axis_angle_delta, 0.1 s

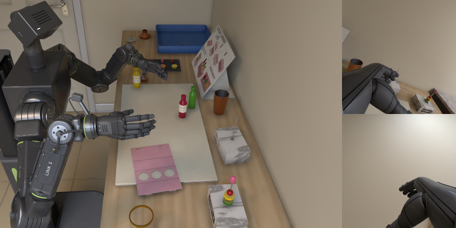R 423 -392 489, 83 53 -14, 55 -77 34, 81, tips 13 -10 103, 18 89 104, 3 90 105, -11 90 102, -24 88 86. L 488 96 311, 16 -95 -28, -99 -16 0, 81, tips 13 10 103, 18 -89 104, 3 -89 105, -11 -90 102, -24 -88 86. Base. Camera 424 -1055 1009, 10 78 -61, 99 -10 3

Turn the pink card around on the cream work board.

right position: 0.0 0.1 0.0; rotation: -0.75 -0.52 -0.40 0.1
left position: 0.0 0.1 0.0; rotation: -0.97 -0.23 0.00 0.1
base: 0.1 -2.2 -0.3
